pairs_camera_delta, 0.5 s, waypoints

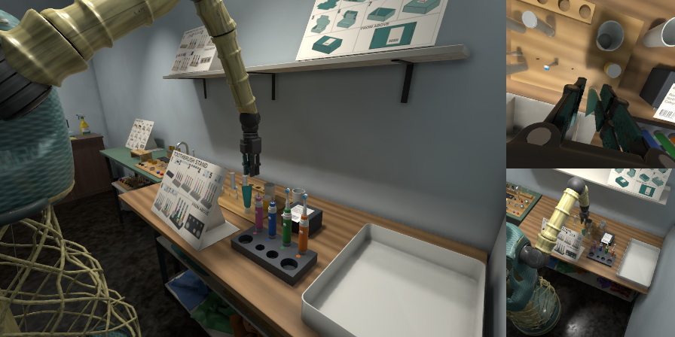R -7 11 1051, 3 95 32, 70 21 -69, 26. Base. Camera 1335, -2 -95 -32

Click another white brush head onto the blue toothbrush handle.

position x=-66 y=+62 z=+121 rotation rx=+0.2 ry=-0.1 rz=+0.0 | base forward=+0 left=+0 turn_left=+0.0
